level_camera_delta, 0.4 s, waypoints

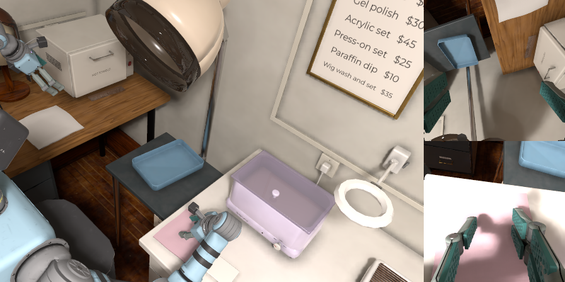R 61 956 656, -37 79 48, 63 -17 76, 50. L -429 673 992, 37 80 48, -57 -21 79, 120. Camera 1780, 9 66 75, 99 -14 0

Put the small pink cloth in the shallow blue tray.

R500502499500500500500 L500404500
